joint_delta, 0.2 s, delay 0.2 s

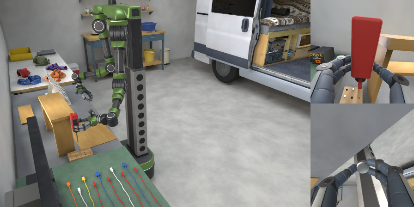R joints 25 -16 96 40 -100 117, 250 -220 72, -51 25 -82, -60 -79 13, 20, tips 0 -19 144, 12 18 145, -12 18 145. L joints 59 9 68 84 -97 -10, 524 512 233, 100 0 -9, 0 -100 0, 35, tips 0 25 144, 12 -26 146, -12 -27 146. Torso joints 750. Base. Camera 731 1966 1045, -43 -79 -43, -88 48 -1

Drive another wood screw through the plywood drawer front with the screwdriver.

R501500500500500499485t500541474i500467483m500466481 L493524398491516424485t500458475i500536484m500536484 B500500500
